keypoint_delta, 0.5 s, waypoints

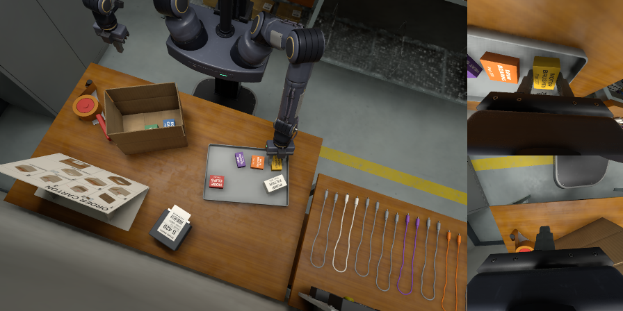R -406 915 765, 0 100 0, 95 0 -30, 0. L 256 1113 356, 2 93 -37, 100 0 4, 44. Base. Camera 1937, 6 94 33, 100 -6 0

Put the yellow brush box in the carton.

R500500500 L491408502483500492492500509
